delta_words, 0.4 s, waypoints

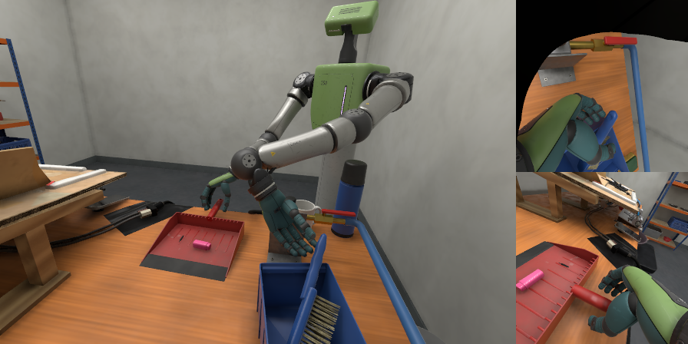R -133 423 762, -3 93 -37, -100 0 9, 51, tips 15 14 124, 21 79 126, 4 79 125, -13 80 122, -28 81 109. L 132 309 433, 57 29 -77, -27 -82 -51, 50, tips 15 -14 124, 21 -79 126, 4 -79 125, -12 -80 122, -28 -82 110. Camera 477, 2 34 94, 100 -5 0

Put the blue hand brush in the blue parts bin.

R right 2 up 71 away 19 close 1t500500500i499500500m500501500r500500500l500499500 L left 67 up 25 away 33 tipaway 4 cw 11 tipleft 2 open 1t500500500i500500500m500500500r500500500l500500500
